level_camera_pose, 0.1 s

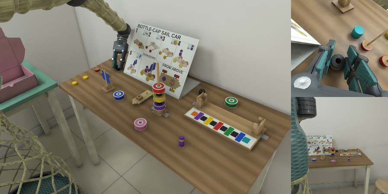R -223 689 1237, -21 69 -69, -96 -1 29, 29. Camera 721, -5 61 79, 100 7 0
R444672559479569431404499529029

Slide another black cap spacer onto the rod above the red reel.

R444671559479569431404499529025
